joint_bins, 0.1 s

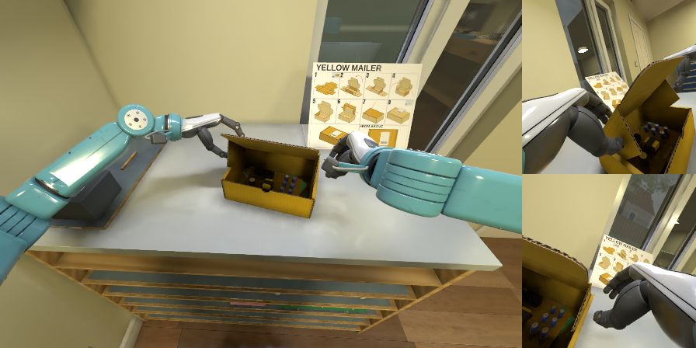R joints 95 35 -86 124 27 -81 106, 549 -54 1022, 38 33 -86, 92 -17 34, 36, tips 15 22 125, 21 73 126, 4 72 126. L joints 53 54 -33 98 104 -47 -7, 569 196 1010, 8 -65 -75, -79 42 -44, 38, tips 14 -21 124, 21 -75 125, 4 -74 125. Torso joints 255. Base. Head 14 43. Camera 170 20 1315, 71 18 -68, 25 -97 0

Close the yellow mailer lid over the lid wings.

141 128 135 119 154 134 106 116 128 127 128 128 129 128 128 129 128 128 128 128 128 128 128 128 100 128 128 128 128 128 128 128 128 128 128 128 128 128 128 128
